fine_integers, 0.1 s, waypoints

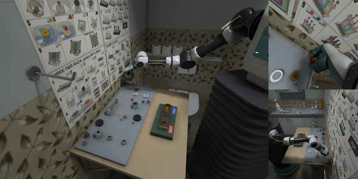R 522 -580 94, 1 0 -100, 87 -50 1, 19, tips 15 30 124, 24 64 125, 6 64 126, -10 42 56, -22 42 51. Base. Camera 622 399 638, -12 -83 -55, -99 16 -3
52250,-57974,9384,27124,15737,73,1883,1533,3015,12433,2404,6403,12507,624,6392,12552,-1033,4217,5623,-2186,4180,5109,0,0,0

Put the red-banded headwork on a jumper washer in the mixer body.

52189,-57918,12849,27256,15544,97,520,1655,5051,11783,2229,5473,12239,580,5348,12147,-1055,4239,5597,-2109,4071,5227,-9,-9,-1
